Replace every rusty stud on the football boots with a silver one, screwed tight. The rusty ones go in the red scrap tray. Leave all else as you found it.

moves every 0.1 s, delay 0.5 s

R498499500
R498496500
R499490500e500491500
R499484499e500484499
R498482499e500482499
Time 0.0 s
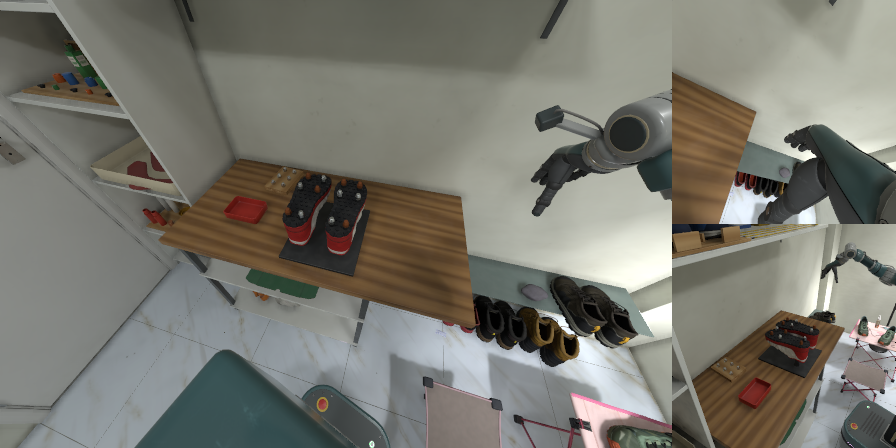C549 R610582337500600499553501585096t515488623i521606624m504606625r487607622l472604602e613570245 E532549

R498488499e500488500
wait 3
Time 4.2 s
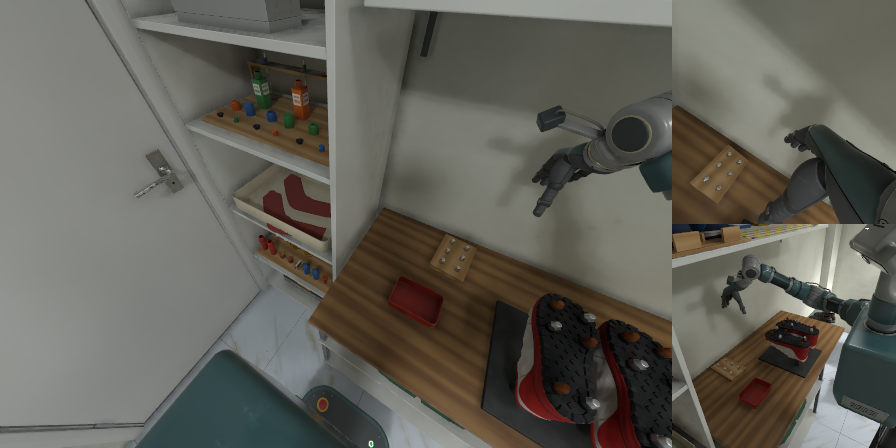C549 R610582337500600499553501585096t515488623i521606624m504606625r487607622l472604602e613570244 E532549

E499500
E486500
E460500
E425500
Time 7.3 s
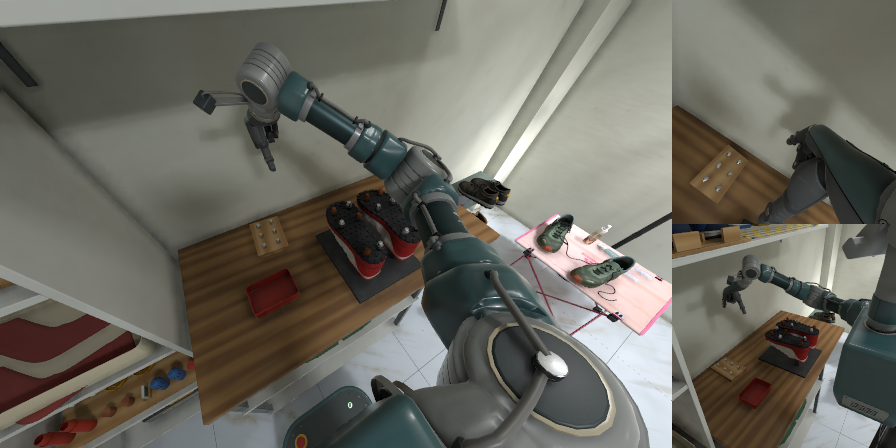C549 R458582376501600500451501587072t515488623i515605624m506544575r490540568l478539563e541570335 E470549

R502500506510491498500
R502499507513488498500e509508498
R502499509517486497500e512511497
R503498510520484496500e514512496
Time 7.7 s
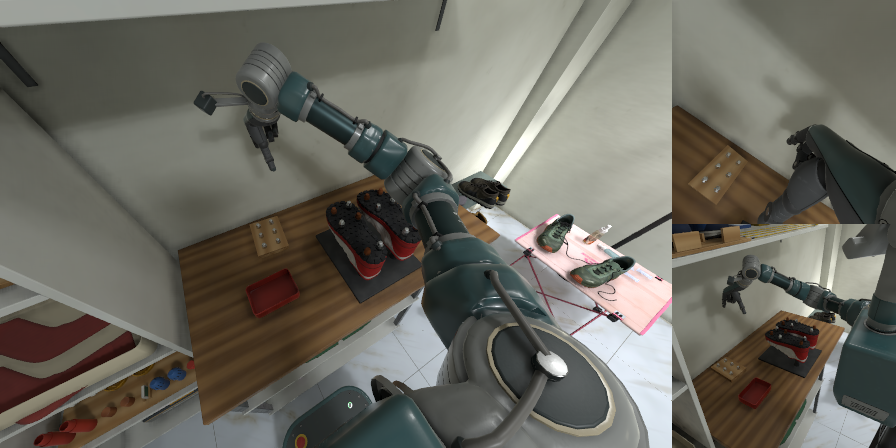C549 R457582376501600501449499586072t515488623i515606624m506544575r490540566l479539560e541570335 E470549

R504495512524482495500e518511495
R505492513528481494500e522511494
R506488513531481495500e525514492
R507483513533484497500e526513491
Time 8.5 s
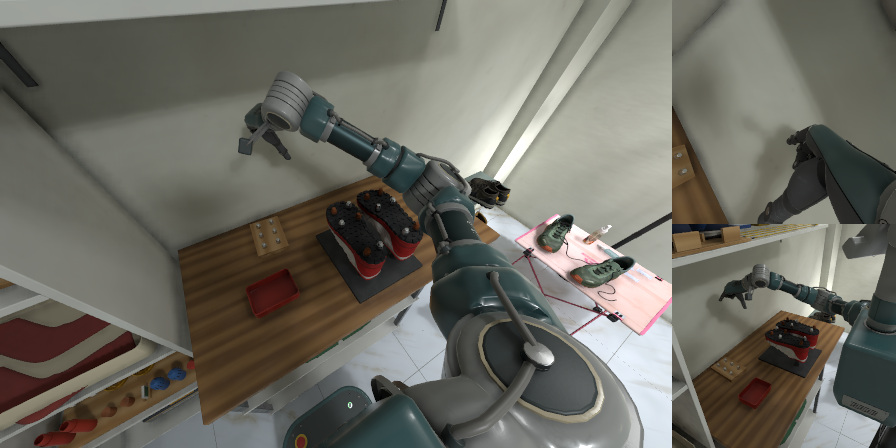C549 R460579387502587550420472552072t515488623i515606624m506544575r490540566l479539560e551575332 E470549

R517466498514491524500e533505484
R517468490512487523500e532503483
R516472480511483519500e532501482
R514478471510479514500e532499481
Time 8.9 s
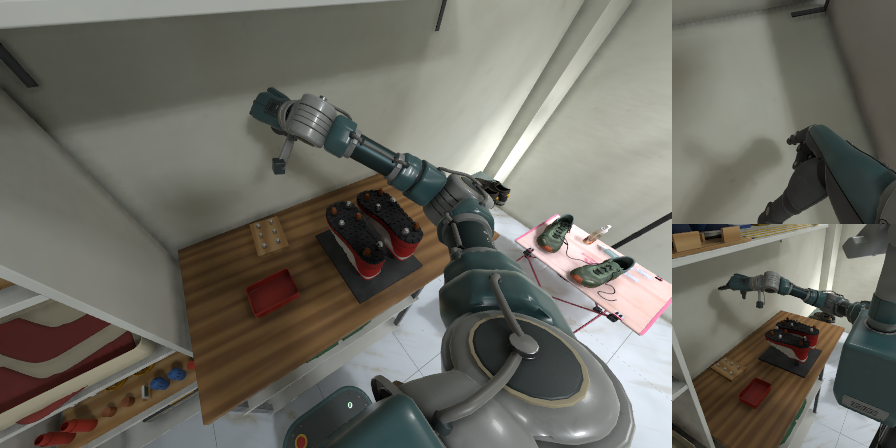C549 R463569393487559580415452523072t515488623i515606624m506544575r490540566l479539560e562580328 E470549

R512486463508476508500e530497481
R510497457506474502500e527494482
R509507452503473496500e527491482
R510519449500472489500e526488482
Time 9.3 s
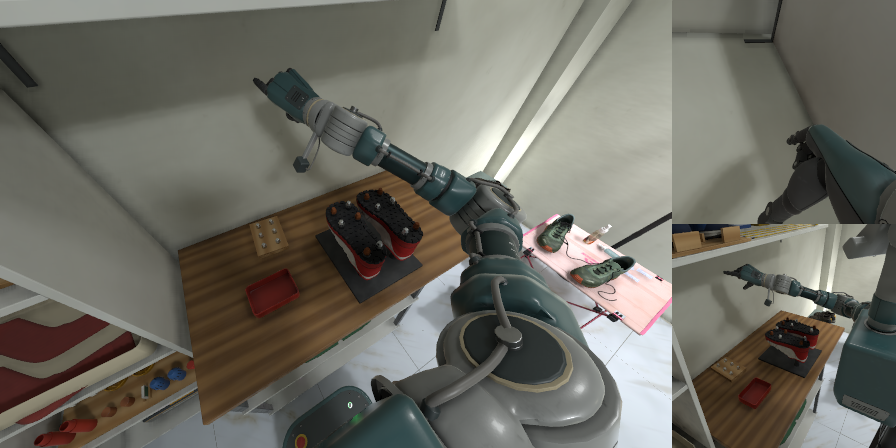C549 R469555392461534585433426499072t515488623i515606624m506544575r490540566l479539560e574582322 E470549

R513528449497473484500e523487483
R516536451494475479500e522486483
R521542454492477475500e519484485
R526545458491480472500e516482487
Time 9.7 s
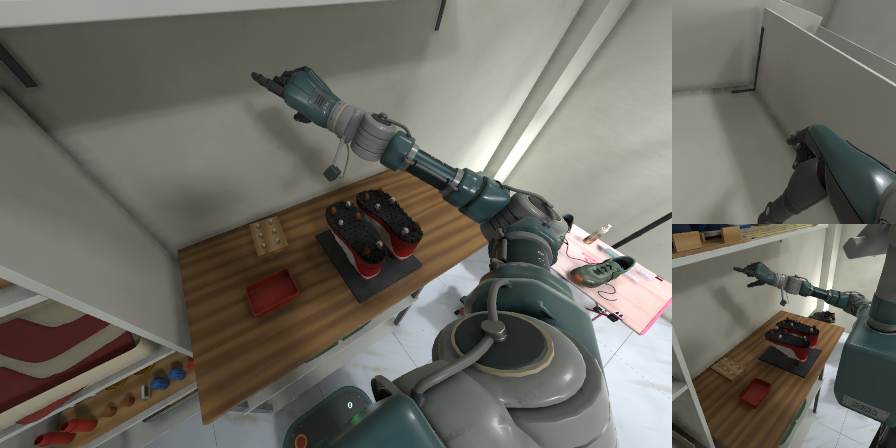C549 R472550376432521570445422470072t515488623i515606624m506544575r490540566l479539560e586581315 E470549

R531545462490484469500e514483488
R536543467489488468500e512483489
R539540472489491467500e511484490
R541536476490494468500e509484491
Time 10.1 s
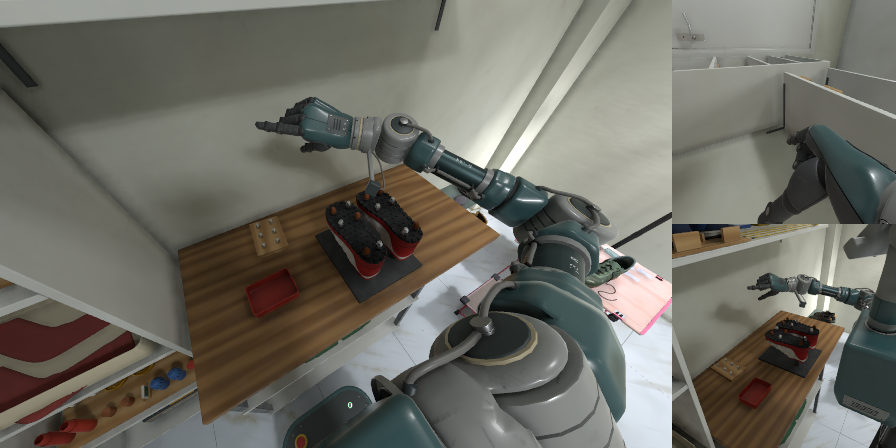C549 R477563356419542542442434453072t515488623i515606624m506544575r490540566l479539560e596575308 E470549

R540530480491496470500e507485493
R539525483492498472500e505486494
R536519487493500474500
R532514490495501477500
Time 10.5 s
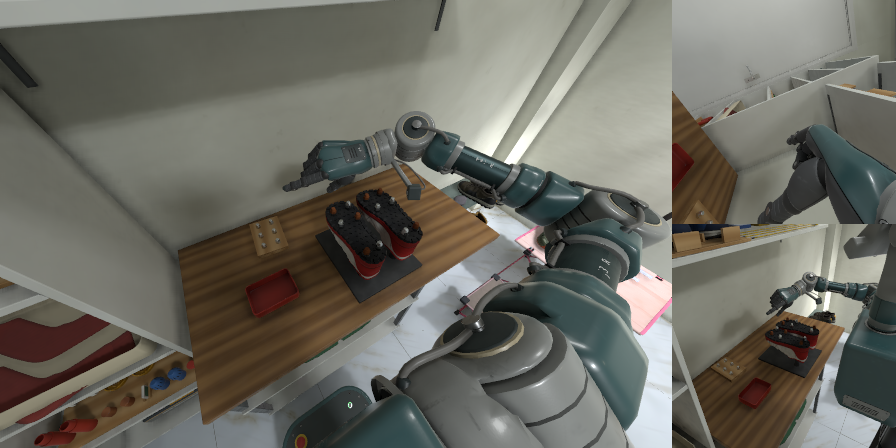C549 R491582340438576518429454447072t515488623i515606624m506544575r490540566l479539560e602568302 E470549

R526510492496501481500
R521507494497501486500
R514504495498501490500
R508502497499501494500
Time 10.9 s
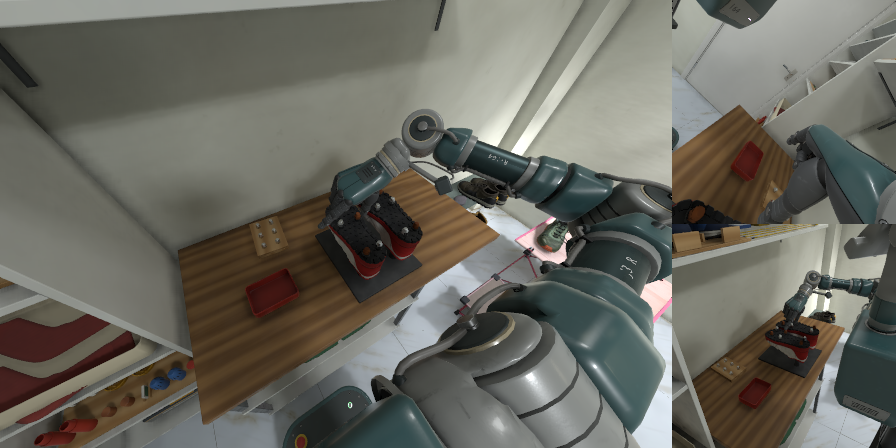C549 R509595332472596505418479447072t515488623i515606624m506544575r490540566l479539560e605562299 E470549

hold
hold
hold
hold
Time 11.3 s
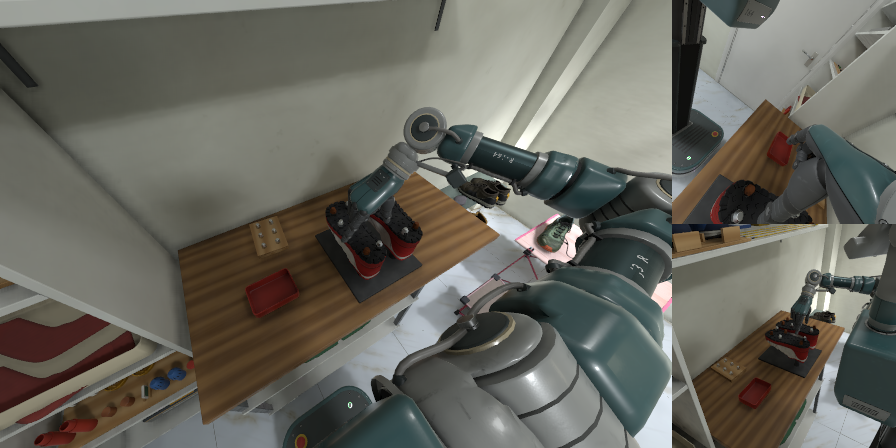C549 R520600330496600500414497449072t515488623i515606624m506544575r490540566l479539560e606558298 E470549

hold
R499499498
R499498497
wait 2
R499500499
hold
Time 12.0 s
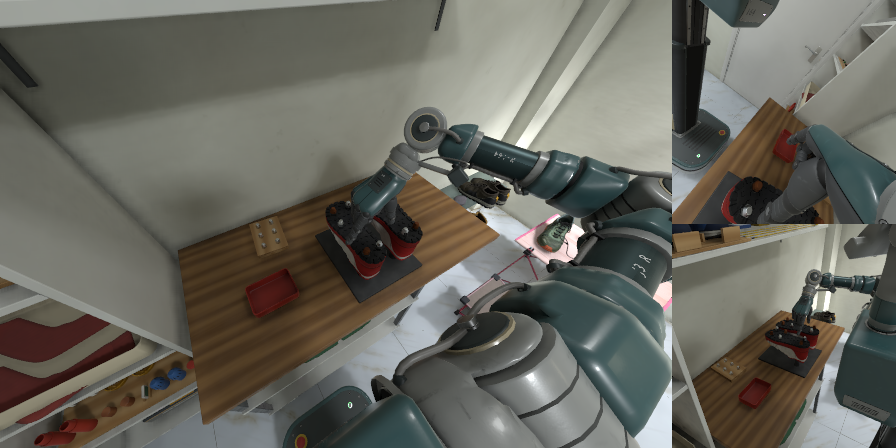C549 R521600329500600500414499450072t515488623i515606624m506544575r490540566l479539560e606558298 E470549

R499501499t500503501i500498501
R499508500t500508502i500492502
R499517502t500511501i500488501
R500528504t500512500i500489500
R500534506500501500500t500510500i500493499
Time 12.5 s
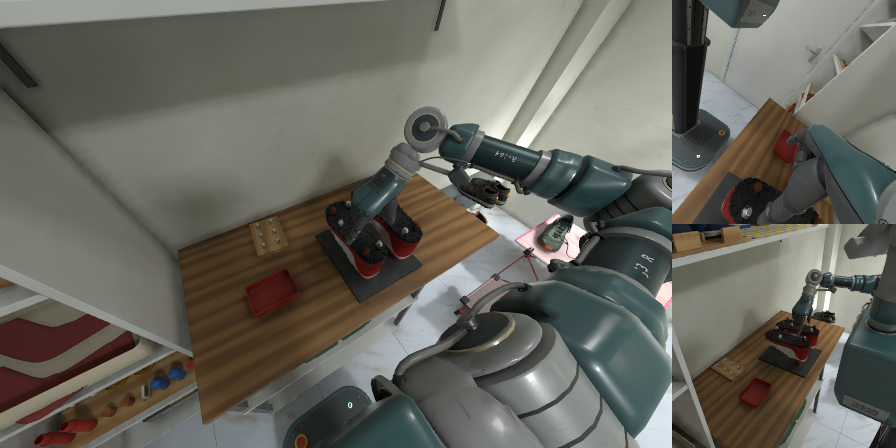C549 R521600329500600500414499450072t515488623i515606624m506544575r490540566l479539560e606557298 E470549

R500531505t500510500i500492500
R499523503t500512500i500488500
R500512500t500511500i500489500
R499504499t500510500i500490500
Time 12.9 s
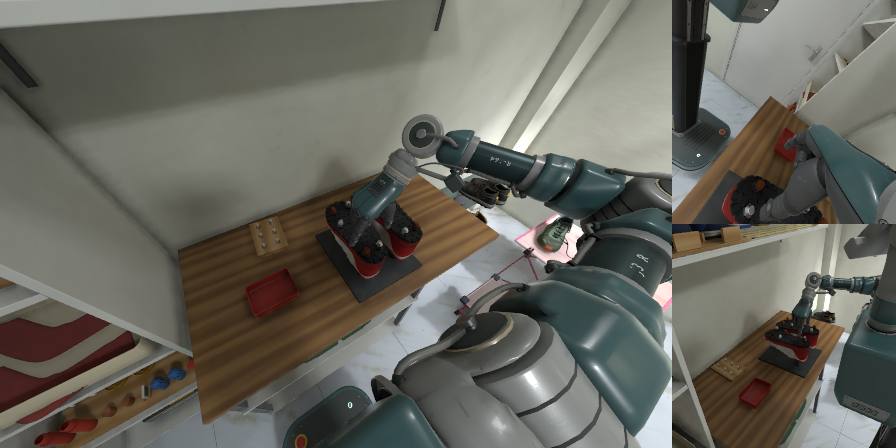C549 R521604330500600500414499450056t515498625i515594626m506544575r490540566l479539560e606558298 E470549

Rt500508500i500495500
Rt500502500i500495500
Rt500503500
Rt500505499i500492499r500500499l500500499
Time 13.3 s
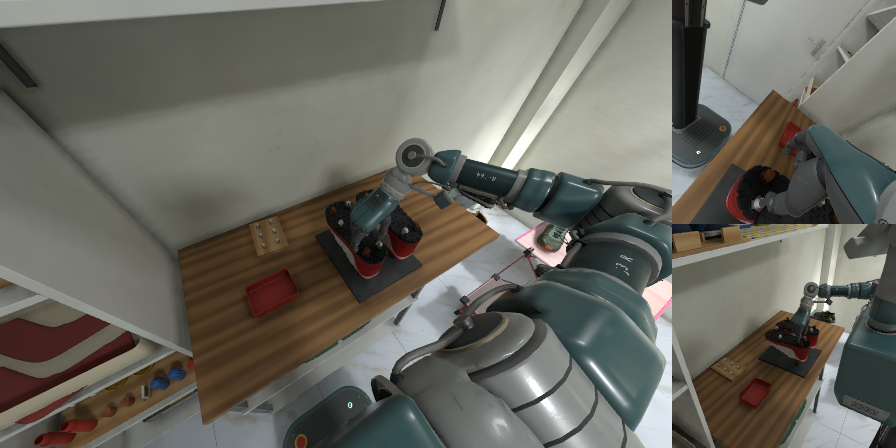C549 R522616332500600499413499450036t515512625i515581626m506544575r490540566l479539560e605562299 E470549

R500504499t500502500i500497500r500499500
R500512499501499500500t500504500i500495500r500499500e498510500
R499517499t500504500i500496500e499511500
R499516498500499500500t500505500i500495500r500501500
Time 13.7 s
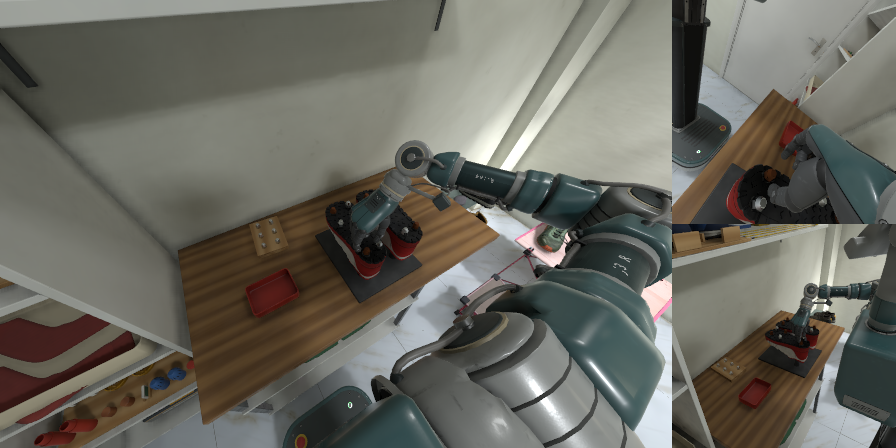C549 R522616332500600499413499450024t515519625i516574626m506544574r490540566l479539560e605563299 E470549

R499510499t500505500i500495500
R500506498t500504500i500495500
Rt500504500i500494500
Rt500504500i500494500
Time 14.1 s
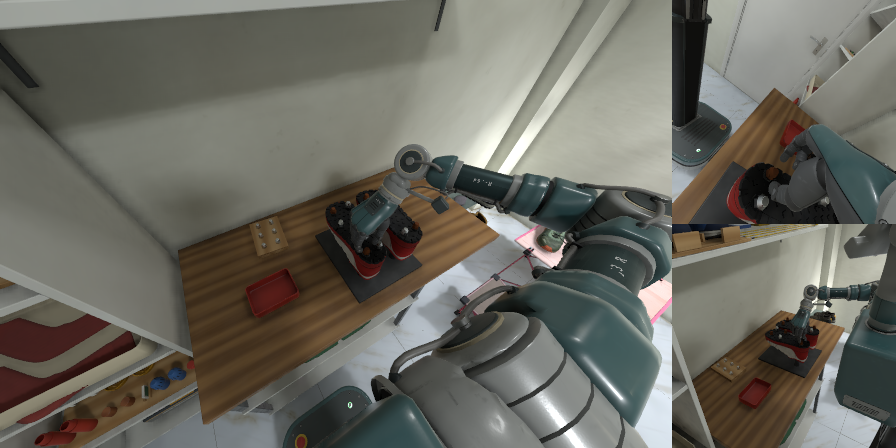C549 R522620332500600500414500450017t515524625i516568626m506544574r490540566l478539559e605564299 E470549

R499500499t500505500i500499500
Rt500505500
Rt500511496i502486495m500500499r500500499
Rt501522491i504474489m501500497r500500497l501501498
